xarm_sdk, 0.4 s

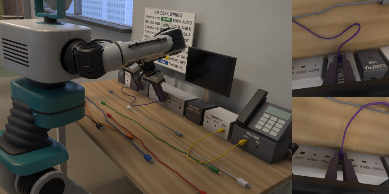R 604 -131 812, 48 -14 -87, 28 96 -1, 13. L 660 65 811, 48 -13 -87, 28 96 0, 13. Base. Camera -480 -869 1284, 74 58 -34, 63 -77 6
right.set_servo_cartesian([604.0, -131.3, 811.6, -179.4, 29.9, 164.2])
right.set_gripper_position(85)
left.set_servo_cartesian([659.9, 65.2, 811.5, 179.7, 29.7, 163.8])
left.set_gripper_position(85)
base.move(0.0, 0.0, 0.0)

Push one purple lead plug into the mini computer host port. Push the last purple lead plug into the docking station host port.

right.set_servo_cartesian([605.8, -131.6, 812.4, -180.2, 31.3, 163.9])
right.set_gripper_position(185)
left.set_servo_cartesian([661.8, 65.1, 811.3, 180.2, 31.0, 164.1])
left.set_gripper_position(151)
base.move(0.7, -0.1, 0.0)
